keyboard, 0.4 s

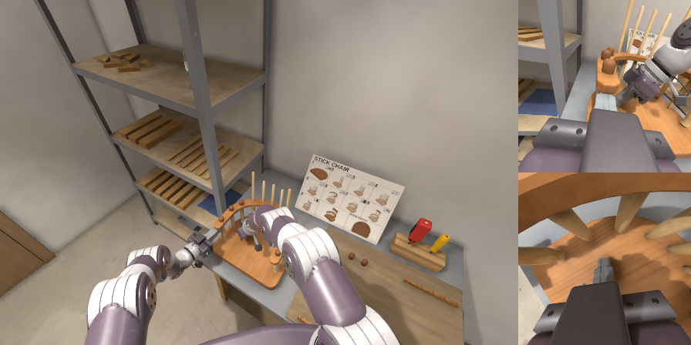R -71 938 587, -26 90 34, 79 0 61, 0. L -171 845 550, 62 8 78, 78 0 -62, 0. Base. Camera 1771, 0 69 73, 100 0 0

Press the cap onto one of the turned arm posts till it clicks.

L> d4 f1 w3
